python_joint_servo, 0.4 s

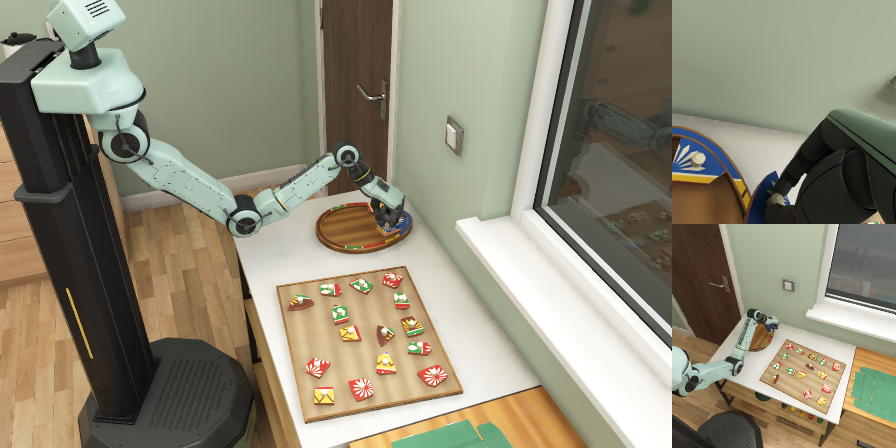R joints -24 34 86 -20 -90 30, 725 233 842, 0 0 -100, 98 -19 0, 3, tips 20 40 148, 21 70 150, 8 54 76, -13 52 67. Torso joints 530. Base. Camera 762 -1344 2025, -10 79 -60, 99 11 -2
arm.servo_j([-0.427, 0.600, 1.508, -0.356, -1.563, 0.521])
arm.gripper.move(0.003)
arm.move_thumb(0.020, 0.040, 0.148)
arm.move_index(0.021, 0.070, 0.150)
arm.move_middle(0.008, 0.054, 0.076)
arm.move_ring(-0.013, 0.052, 0.067)
torso.move(0.530)
base.move(0.000, 0.000, 0.000)

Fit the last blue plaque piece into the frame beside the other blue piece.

arm.servo_j([-0.592, 0.787, 1.135, -0.554, -1.567, 0.957])
arm.gripper.move(0.000)
arm.move_thumb(0.020, 0.049, 0.145)
arm.move_index(0.022, 0.061, 0.147)
